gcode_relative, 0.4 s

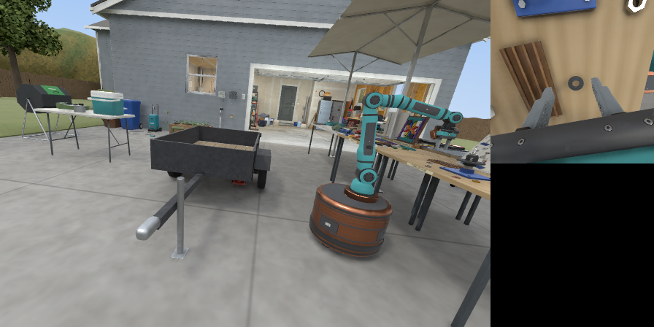R 508 -34 932, 0 -1 -100, -98 -20 0, 57. Base. Camera -708 -1771 1112, -14 95 -28, 98 17 9

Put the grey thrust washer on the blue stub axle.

G91 G1 X-7.8 Y48.9 Z-78.5 A0.5 B0.4 C3.5 S57.4
